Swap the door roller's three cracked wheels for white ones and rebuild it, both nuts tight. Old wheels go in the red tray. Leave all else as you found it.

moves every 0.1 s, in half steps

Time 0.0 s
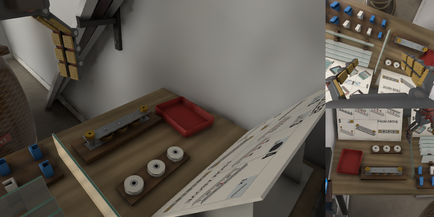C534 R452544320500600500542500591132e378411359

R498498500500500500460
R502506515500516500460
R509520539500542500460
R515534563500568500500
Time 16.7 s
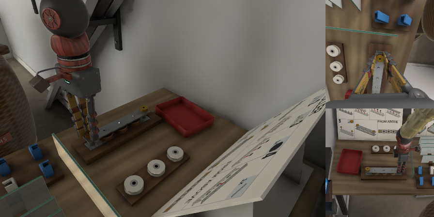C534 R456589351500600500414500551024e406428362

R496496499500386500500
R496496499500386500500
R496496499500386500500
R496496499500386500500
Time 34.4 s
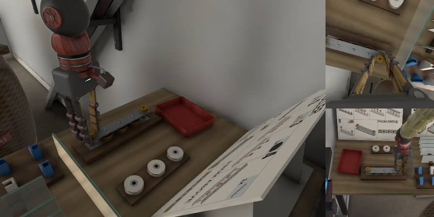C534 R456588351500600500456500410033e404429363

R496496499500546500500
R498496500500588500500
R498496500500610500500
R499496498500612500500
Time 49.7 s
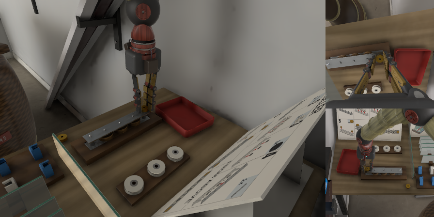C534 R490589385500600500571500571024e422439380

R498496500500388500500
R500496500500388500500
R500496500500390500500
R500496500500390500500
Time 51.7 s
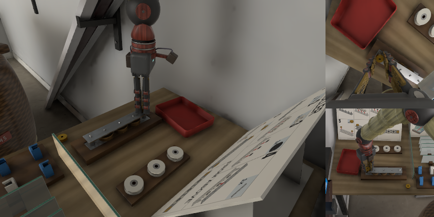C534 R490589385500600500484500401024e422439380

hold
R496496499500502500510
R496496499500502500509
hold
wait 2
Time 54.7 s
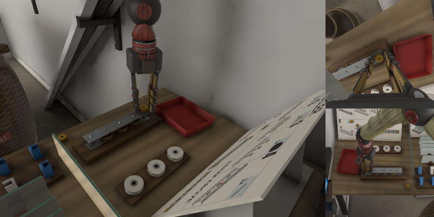C534 R490589385500600500596500527033e422439380

R496496499500614500500
R498496500500614500500
R498498500500612500500
R498498500500612500500
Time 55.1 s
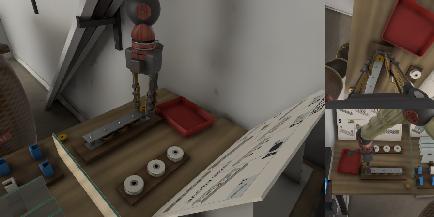C534 R490589385500600501585500447033e422439380

R498496500498614500500
R498496500498606500500
R496496499500568500500
R496496499
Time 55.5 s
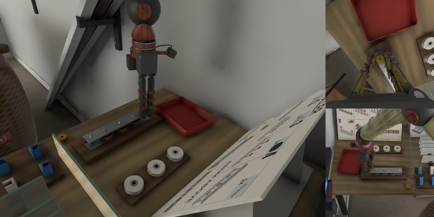C534 R490589385500600500530500405033e422439380

R498496500500504500500
R498496500500500500481
hold
hold
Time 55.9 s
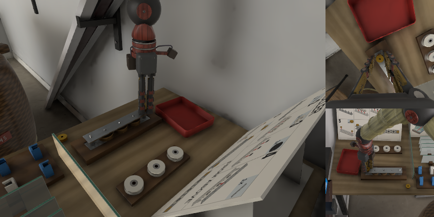C534 R490589385500600500528500404033e422439380

hold
hold
hold
hold
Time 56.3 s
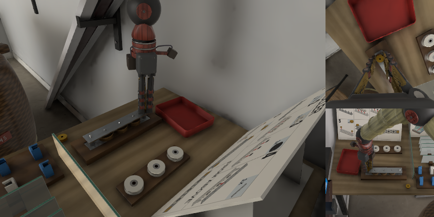C534 R490589385500600500529500404025e422439380

hold
R496496499500492500500
R496496499500454500500
R496496499500412500500
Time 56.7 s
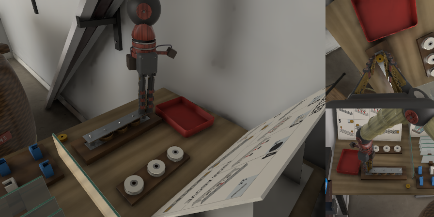C534 R490589385500600500541500409024e422439380

R498496500500390500500
R498496500500386500500
R498496500502386500500
R499496498502386500500
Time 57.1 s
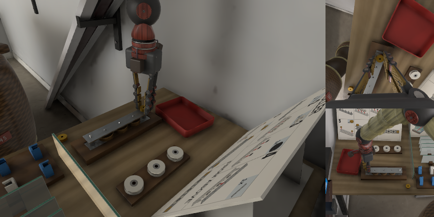C534 R490589385500600500595500467024e422439380

R499496498502386499500
R498496500500386498500
R498496500500386500500
R500496500500386500500
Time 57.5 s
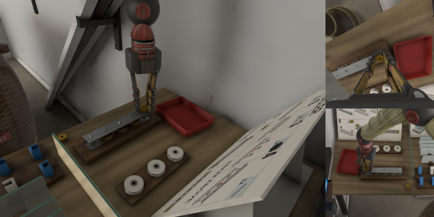C534 R490589385500600500588500548024e421439380

R500496500500388500500
R500496500500386500500
R500496502500386500500
R500496502500386500500
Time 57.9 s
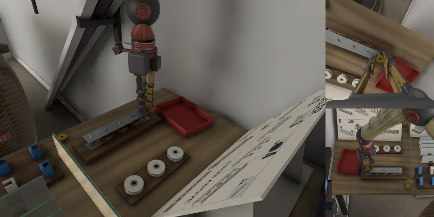C534 R490589385500600500524500597024e421439380

R500496502502386500500
R500496502502386500500
R498496501500386500500
R498496501500386498500
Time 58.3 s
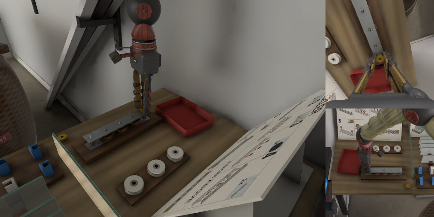C534 R490589385500600500444500583024e422439380

R498496501502386500500
R498496501502386500500
R498496501502386500500
R498496501502386500500
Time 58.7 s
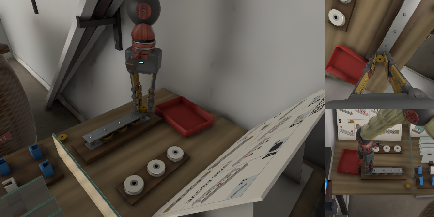C534 R490589385500600500401500514024e421439380

R498496501502386500500
R498496501500386500500
R496496501500386500500
R496496499500386500500
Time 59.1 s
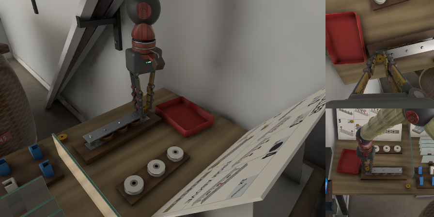C534 R490589385500600500423500436024e421439380

R496496499502386500500
R496496499502394500500
R498496500500434500500
R498496500500474500500
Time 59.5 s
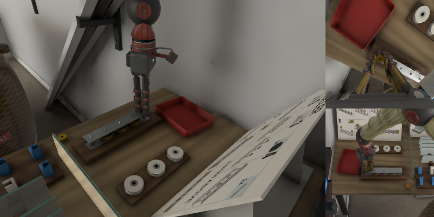C534 R490589385500600500482500402024e421439380

hold
hold
R498496500500500500510
R498496500500500500509
hold
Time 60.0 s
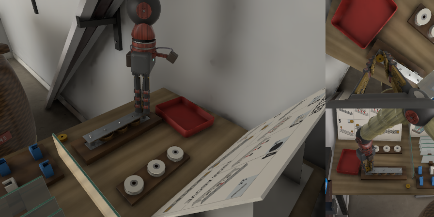C534 R490589385500600500484500401024e421439380

hold
hold
hold
R496498499500508500500
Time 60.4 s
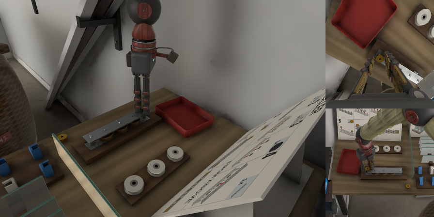C534 R490589385500600500484500401033e422439380

R496498499500548500500
R496496499500588500500
R499496498500610500500
R499496498500614500500
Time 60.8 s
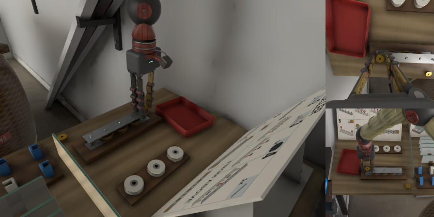C534 R490589385500600500428500430033e422439380

R498496500498614500500
R496496499498612500500
R496496499500614500500
R496496499500614498500
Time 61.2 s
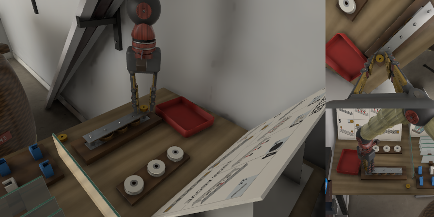C534 R490589385500600500400500506033e421439380

R498496500498614500500
R498496500500614500500
R498496500500614500500
R496498499500614500500
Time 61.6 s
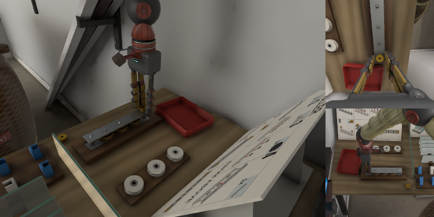C534 R490589385500600500438500578033e421439380

R496498499500612500500
R498496500500612500500
R498496500500614500500
R498496500500614500500
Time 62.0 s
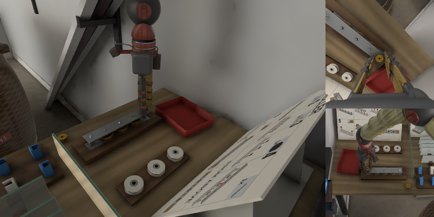C534 R490589385500600500516500599033e421439380

R496496499500614500500
R498496500500614500500
R498496500500614500500
R498496500500614500500
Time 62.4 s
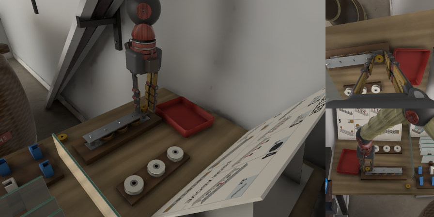C534 R490589385500600500584500555033e421439380

R497496497498614500500
R497496497498614500500
R496496499500614500500
R498496500500612500500
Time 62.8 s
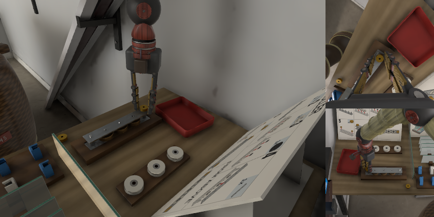C534 R490589385500600500597500475033e421439380

R498496500500612500500
R498496500500614498500
R498496500499614498500
R496496499498606500500
